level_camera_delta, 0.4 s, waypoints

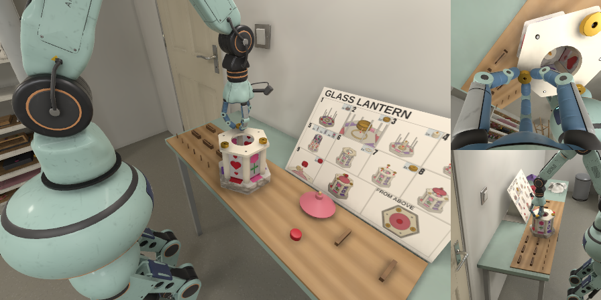R 21 339 618, 0 100 0, -62 0 -78, 22, tips 0 -21 146, 15 9 145, -17 10 146. Base. Camera 513, -4 58 81, 100 7 0

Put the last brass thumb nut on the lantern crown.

R500498502500393500501t500500500i500500499m498500500
